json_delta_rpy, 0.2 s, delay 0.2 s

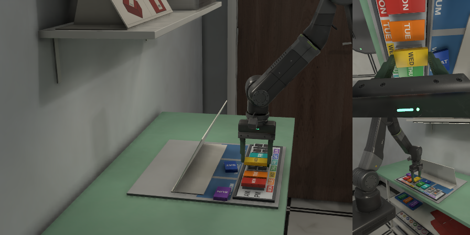R 473 -5 63, 1 -1 -100, 100 2 1, 69. Base. Camera 350 1448 645, 24 -93 -29, -97 -24 -3

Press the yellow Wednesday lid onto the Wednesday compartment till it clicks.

{"arm": {"position": {"x": -0.7, "y": -0.2, "z": -1.2}, "grip": 0.55}}
